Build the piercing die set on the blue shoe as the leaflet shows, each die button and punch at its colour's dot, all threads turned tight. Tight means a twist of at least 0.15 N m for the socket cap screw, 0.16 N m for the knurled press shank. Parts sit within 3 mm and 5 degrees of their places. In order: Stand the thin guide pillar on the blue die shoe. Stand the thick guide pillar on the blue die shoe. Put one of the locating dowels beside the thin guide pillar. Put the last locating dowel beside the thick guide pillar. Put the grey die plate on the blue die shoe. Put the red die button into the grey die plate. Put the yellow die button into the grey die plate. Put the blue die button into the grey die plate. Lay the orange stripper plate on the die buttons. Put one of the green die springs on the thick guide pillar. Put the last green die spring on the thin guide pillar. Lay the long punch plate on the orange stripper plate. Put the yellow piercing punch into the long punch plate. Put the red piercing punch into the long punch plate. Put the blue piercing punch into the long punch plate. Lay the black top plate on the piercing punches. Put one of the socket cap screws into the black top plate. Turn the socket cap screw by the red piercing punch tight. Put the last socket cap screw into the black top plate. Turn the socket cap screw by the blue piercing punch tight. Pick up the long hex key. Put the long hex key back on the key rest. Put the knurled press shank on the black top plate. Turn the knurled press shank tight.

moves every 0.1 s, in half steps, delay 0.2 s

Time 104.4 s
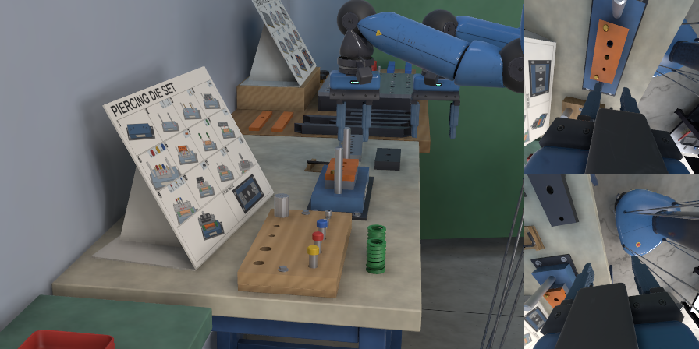C517 R593604669500600500599500485070e666555700 L546595628499600501600501491044e615554595

L504522397499468498500
L497530397497464499500
L493530395497460499500
L492526393498460501500
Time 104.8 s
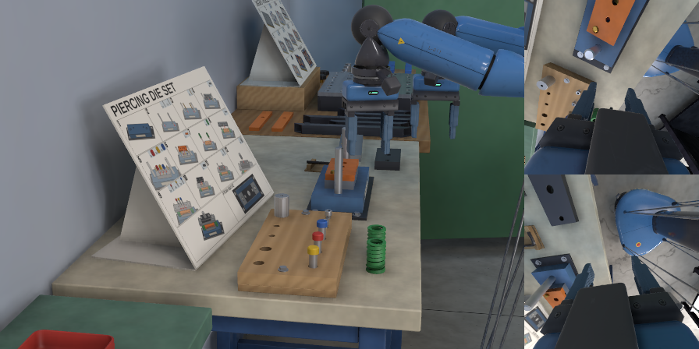C517 R593604669500600500599500485070e666555700 L549597606500600501599500513054e624557587

L491522391498460501500
L494520392499462498500
L493520395499464498500
L495526410498468501500
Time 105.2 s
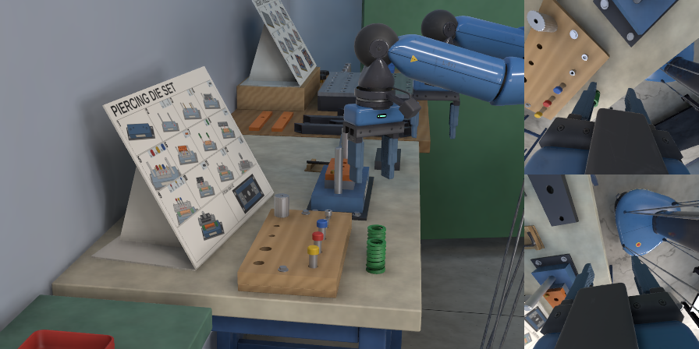C517 R593604669500600500599500485070e666555700 L548603582500600501591500543054e627557583

L498532429498474501500
L499538452497484499500
L500538472498492501500
L500522488498496501500
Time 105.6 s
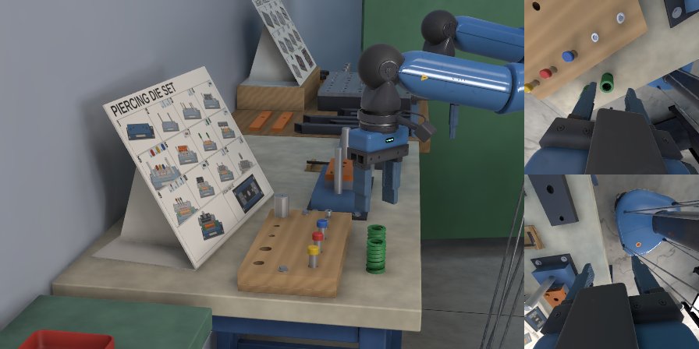C517 R593604669500600500599500485070e666555700 L547609564500600501579499561054e626557580

hold
L498500501
hold
hold
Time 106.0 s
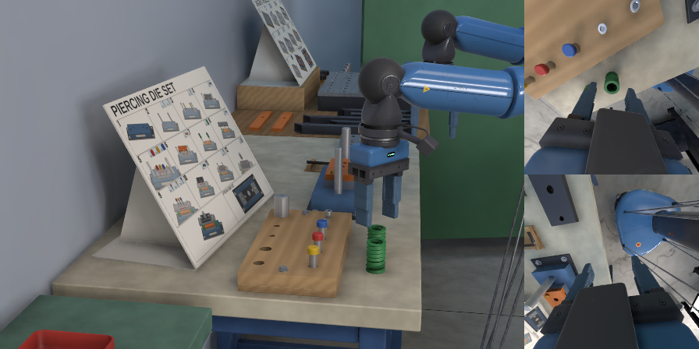C517 R593604669500600500599500485070e666555700 L547613562500600500577500563054e625557579

hold
L500514500
L500528500
L500534500
L500536500
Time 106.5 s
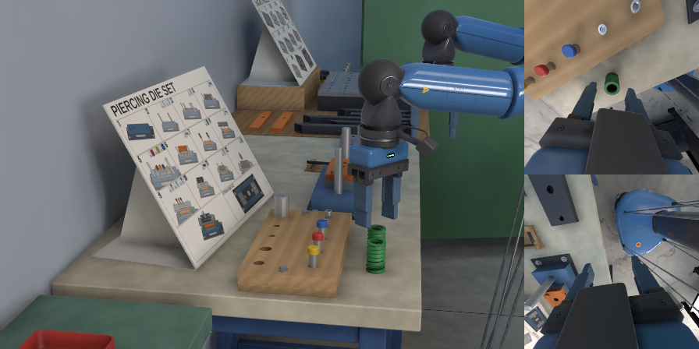C517 R593604669500600500599500485070e666555700 L547615562500600500578500563054e625557580

L500534500
L500528500
L502516499
hold
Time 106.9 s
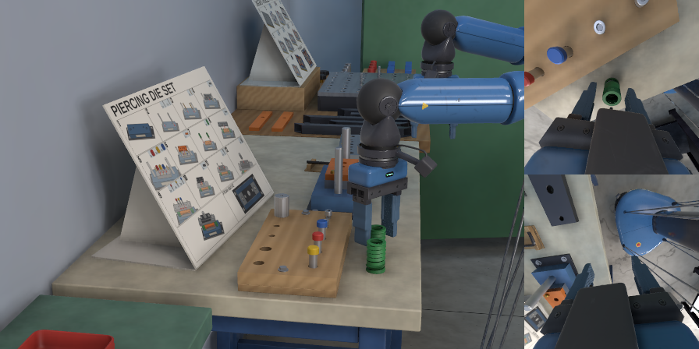C517 R593604669500600500599500485070e666555700 L547623562500600500578500563054e625557579

hold
L500498500500500500460
L500498500500500500460
L498500501500500500460
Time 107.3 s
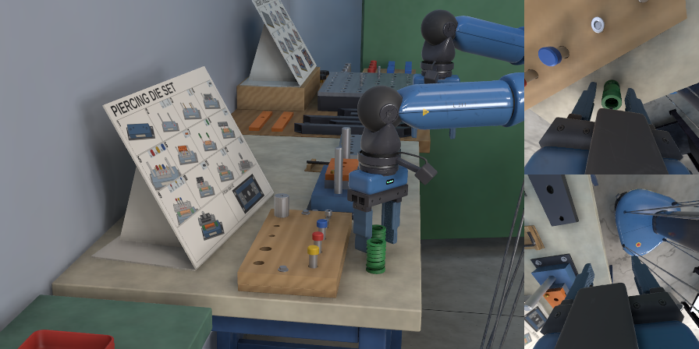C517 R593604669500600500599500485070e666555700 L548625562500600500578500563054e625557579

hold
L500500500500500500460
L500498500500500500467
hold
hold
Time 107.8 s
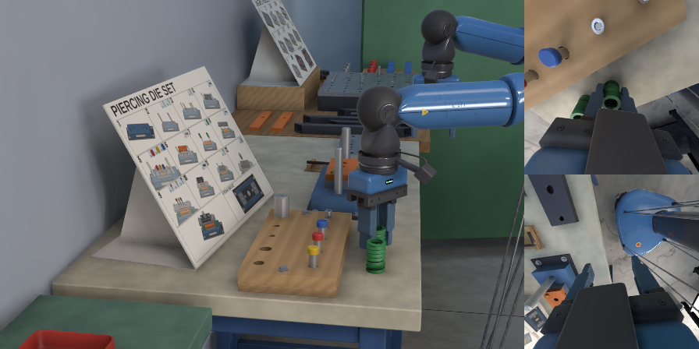C517 R593604669500600500599500485070e666555700 L547625562500600500578500563030e625557579

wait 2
L500476504
L502452511500502500500
L503444528500508500500
L501444546500512500500
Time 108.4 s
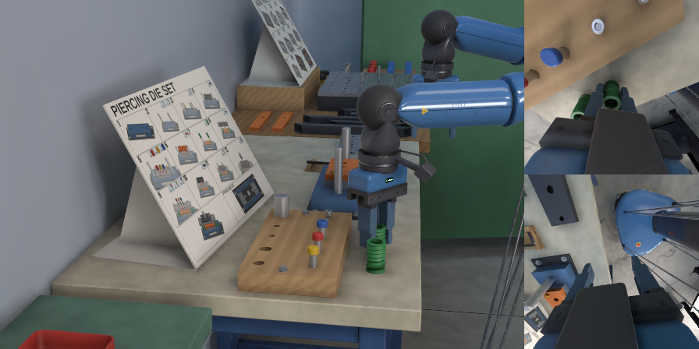C517 R593604669500600500599500485070e666555700 L547623562500600500577500563030e625557580

L500446567500516500500
L501452583500520500500
L500458591502522499500
L501462595502524499500
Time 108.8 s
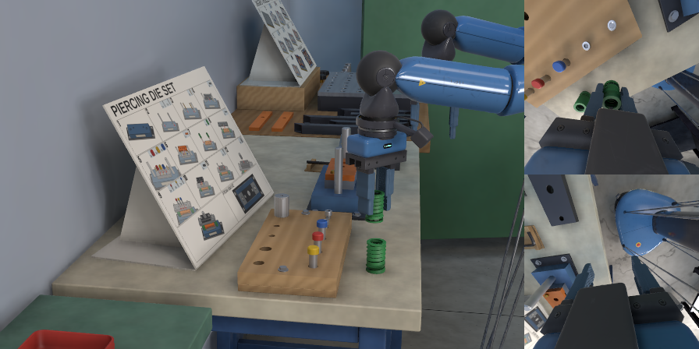C517 R593604669500600500599500485070e666555700 L547610572500600500583501556030e627557581

L499466596502524499500
L500468598502524499500
L500468598502524499500
L498470599500524500500
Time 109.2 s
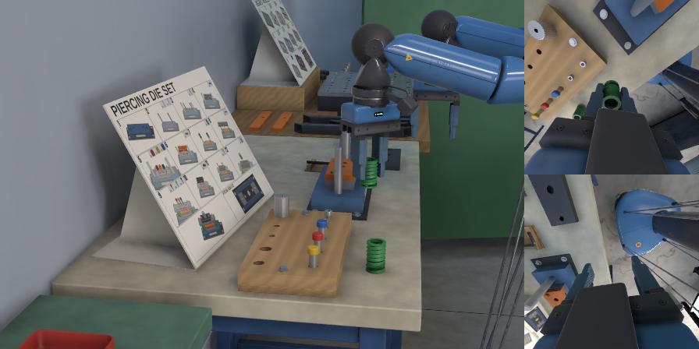C517 R593604669500600500599500485070e666555700 L547602593500600500591500541030e626557584

L498474599500524500500
L498474599502526499500
L496476600502526499500
L496476600502524499500
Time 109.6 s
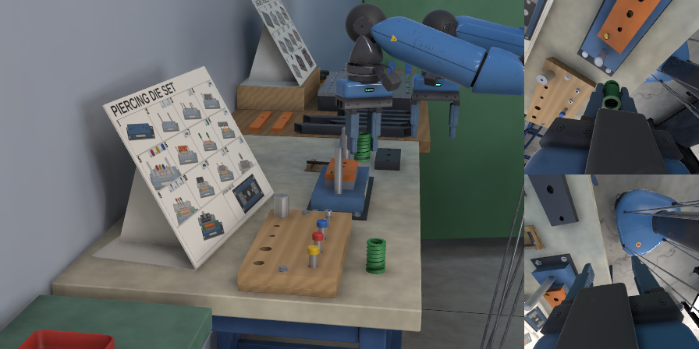C517 R593604669500600500599500485070e666555700 L547596614500600499597500524030e620556589

L496478600502524499500
L496480600500526500500
L498484599500526500500
L499488596503522501500
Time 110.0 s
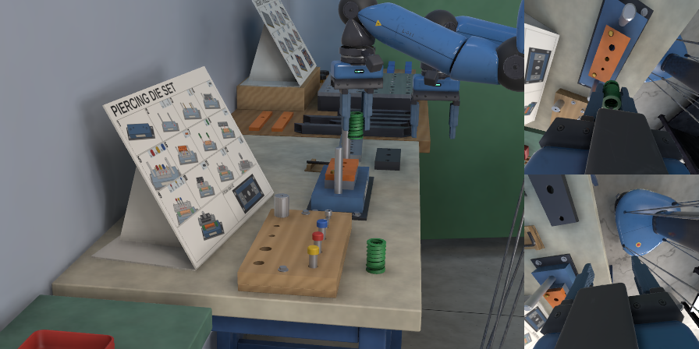C517 R593604669500600500599500485070e666555700 L546591636500600500600500504030e612553598

L497494581503518501500
L497502562500516500500
L498512540500512500500
L500518523
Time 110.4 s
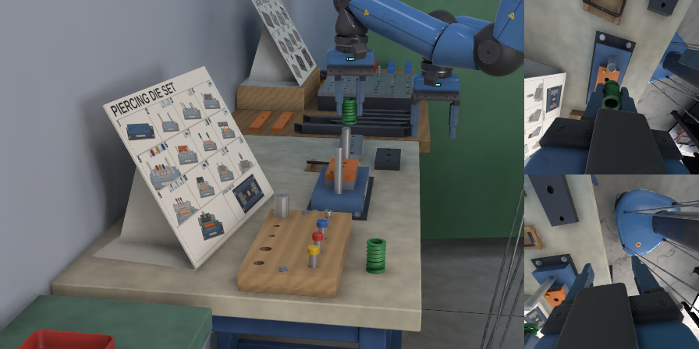C517 R593604669500600500599500485070e666555700 L545588657500600500599500487030e606548609

L501512509503502501500
hold
L500498500500500500500
L500498500
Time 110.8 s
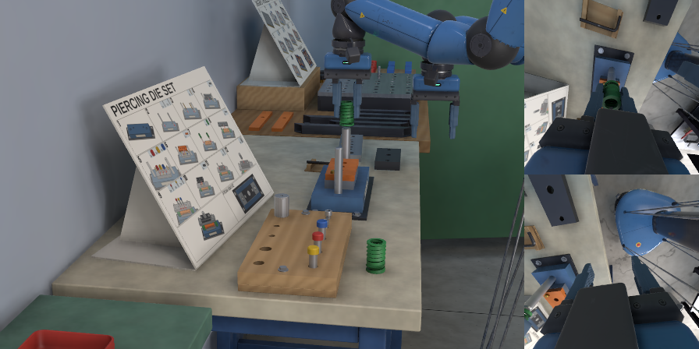C517 R593604669500600500599500485070e666555700 L545591663500600500598500481030e605546612

hold
hold
L500502500
L500506500501500502500
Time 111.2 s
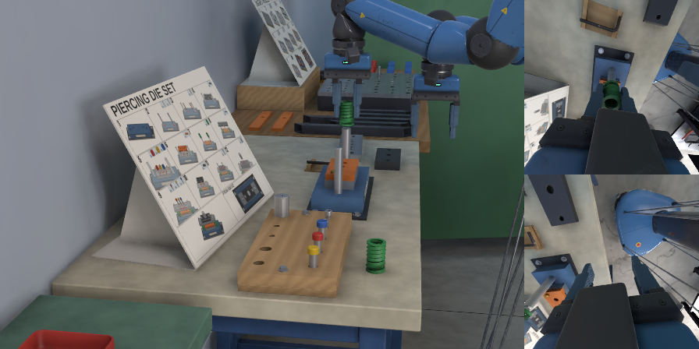C517 R593604669500600500599500485070e666555700 L545591663500600500598500481030e605546612

L500506500
L500506500
L500508500502500499500
L500508500
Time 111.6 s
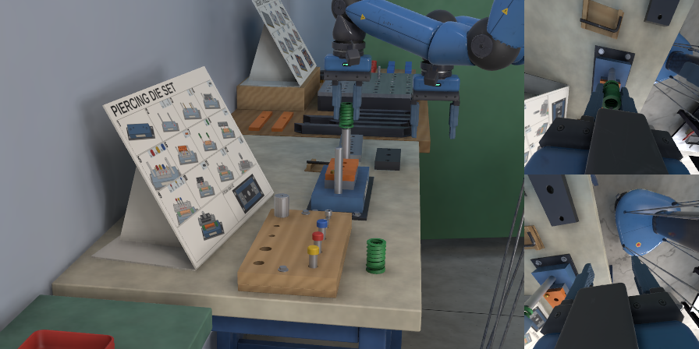C517 R593604669500600500599500485070e666555700 L545592663500600500598501481030e605546612

L500508500
L500508500
hold
hold
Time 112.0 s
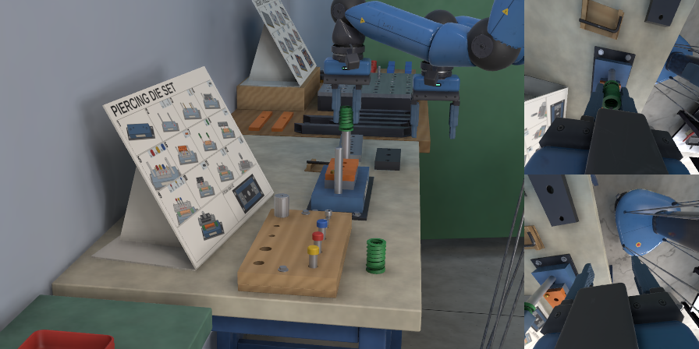C517 R593604669500600500599500485070e666555700 L545594663500600501598500481030e605547611

hold
L500520500
L500540500
L502552499
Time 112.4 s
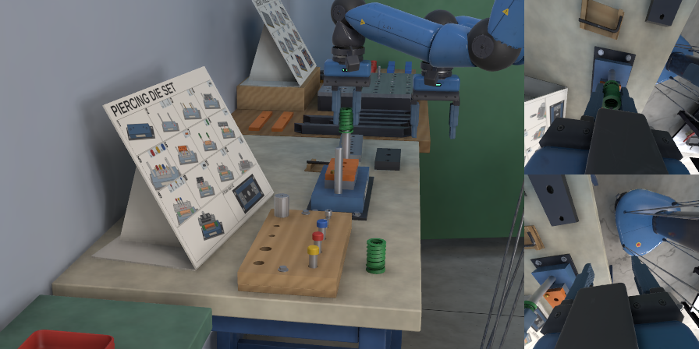C517 R593604669500600500599500485070e666555700 L545595663500600501598500481030e605547611

L500554500
L500554500
L500550500
L502542499
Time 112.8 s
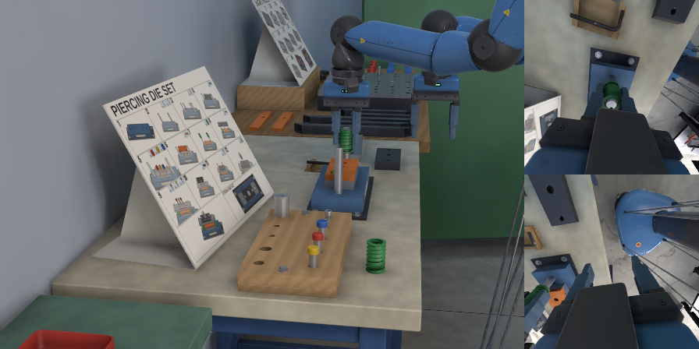C517 R593604669500600500599500485070e666555700 L545607663500600501598500481030e606547611

L500528500500500500512
L500514500
hold
hold
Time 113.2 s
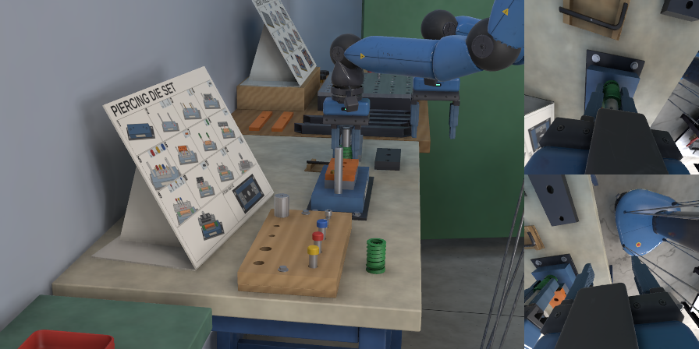C517 R593604669500600500599500485070e666555700 L545616663500600501598500481030e605547611

hold
hold
L500474500
L500448500
L500434500
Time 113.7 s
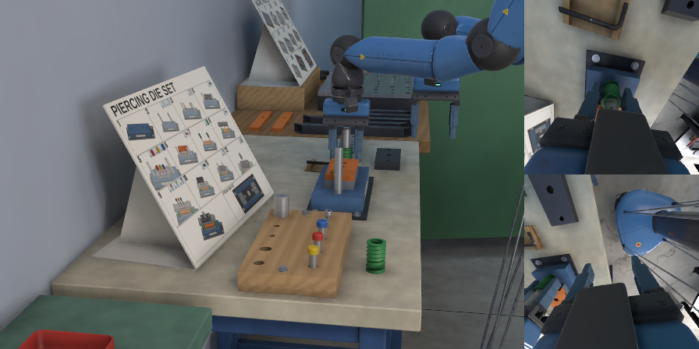C517 R593604669500600500599500485070e666555700 L545616663500600501598500481042e605547611

L502432499
L501434497
L500442493500498500500
L499456479500494500500
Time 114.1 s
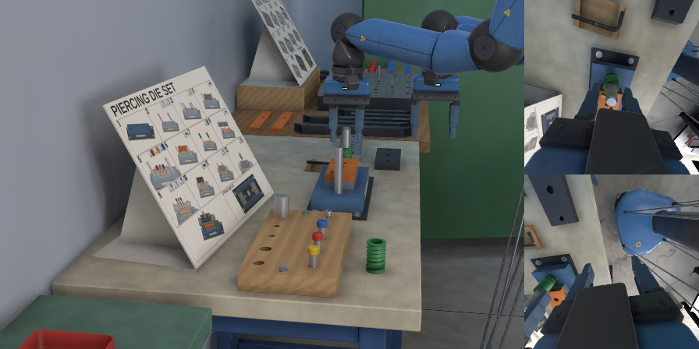C517 R593604669500600500599500485070e666555700 L545603663500600501598500481042e606547611

L500472461500492500500
L500482437500488500500
L499490417499482498512
L500496402497478499500
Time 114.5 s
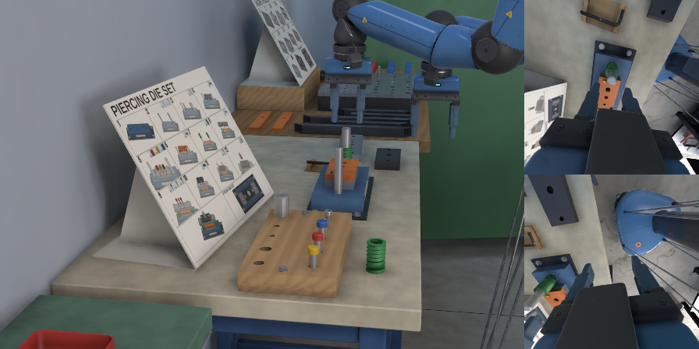C517 R593604669500600500599500485070e666555700 L545593658500600501599501485042e607548608

L502502397498476501500
L502504394500476500500
L501506395499478498500
L501508395497478499500
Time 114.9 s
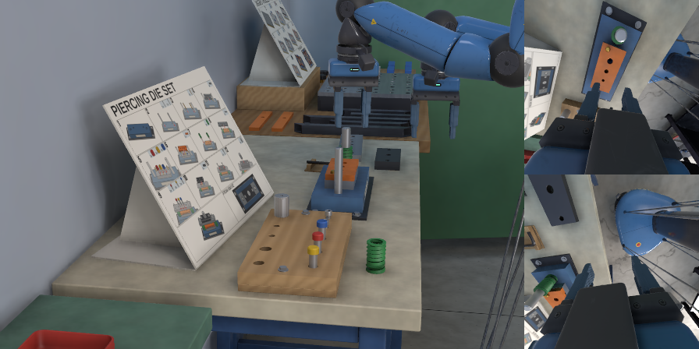C517 R593604669500600500599500485070e666555700 L545591638499600501600501501045e612553598

L501510395498478501500
L500512393500478500500
L498512394499478498500
L499514396497476499500
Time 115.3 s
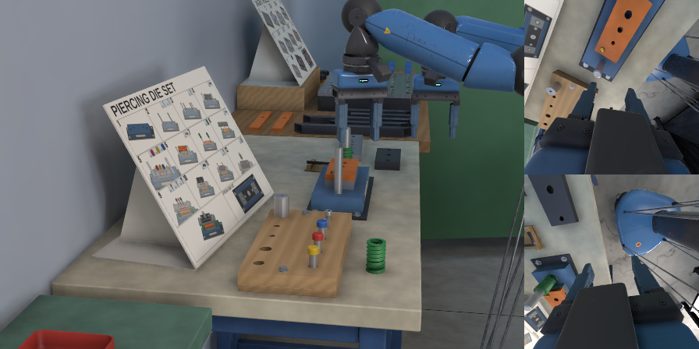C517 R593604669500600500599500485070e666555700 L545593615499600501598500518054e619556589

L499516396498478501500
L499516396498478501500
L498516394497478499500
L498520394497478499500
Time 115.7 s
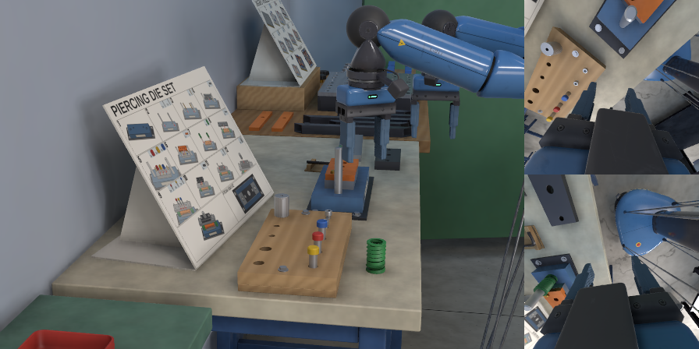C517 R593604669500600500599500485070e666555700 L545596591500600501594500535054e623557584

L499522396498478501500
L498524399498478501500
L497528402499480498500
L497534413499484498500
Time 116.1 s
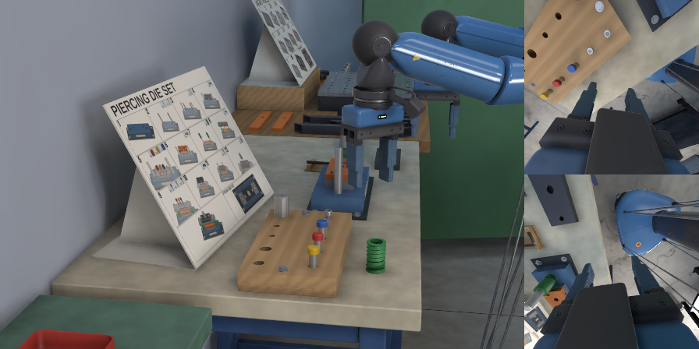C517 R593604669500600500599500485070e666555700 L546600568500600501586500550054e623557580

L497540432498486501500
L498542457498490501500
L497538476
L498524489498498501500
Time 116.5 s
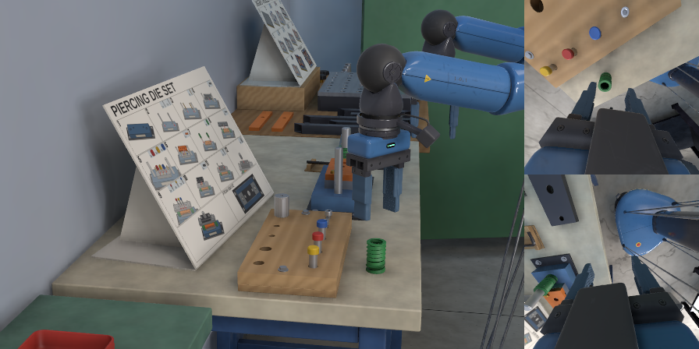C517 R593604669500600500599500485070e666555700 L545608549500600501579499561054e620556576

hold
hold
hold
hold
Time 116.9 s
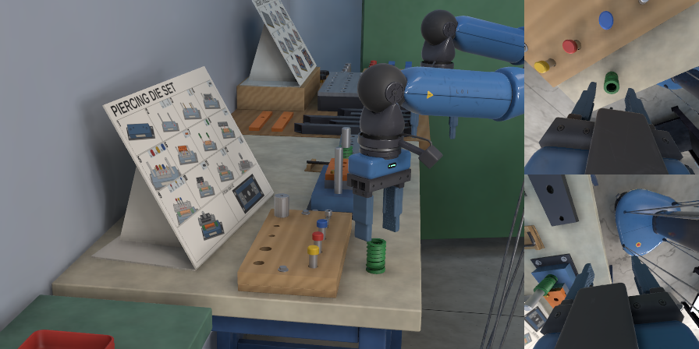C517 R593604669500600500599500485070e666555700 L545613546500600500577500563054e620556575

L500514500
L500528500
L500536500
L500536500
